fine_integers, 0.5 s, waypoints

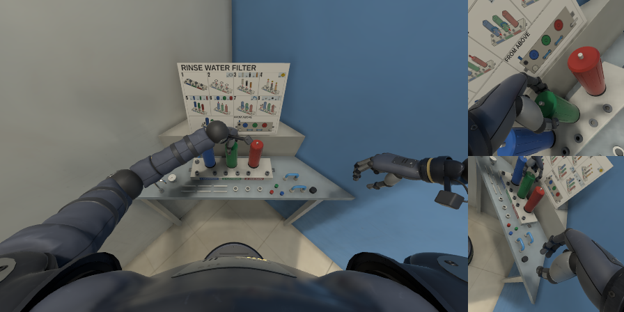R 343 -416 283, 0 0 -100, 79 61 0, 25, tips 15 27 125, 23 66 126, 7 67 126, -10 41 66, -21 39 60. L 568 11 174, 0 1 -100, -96 30 0, 51, tips 16 -11 124, 23 -77 125, 6 -77 125, -10 -40 60, -21 -41 54. Base. Head 0 55. Camera 123 1 736, 57 0 -82, 0 -100 0
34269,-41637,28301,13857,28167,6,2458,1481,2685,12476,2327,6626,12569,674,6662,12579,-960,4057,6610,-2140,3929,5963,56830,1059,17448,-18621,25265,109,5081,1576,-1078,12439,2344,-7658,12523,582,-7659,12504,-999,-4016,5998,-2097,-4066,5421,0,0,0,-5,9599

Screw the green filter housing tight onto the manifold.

34251,-41731,28288,13858,28163,4,2454,1493,2676,12478,2308,6688,12569,673,6709,12581,-962,4067,6583,-2122,3930,5971,56643,1007,17377,-5177,30997,-20,3593,1506,-2875,12238,2258,-6634,12355,590,-6643,12240,-992,-4170,5630,-2127,-4117,5150,1,0,-2,1,9597
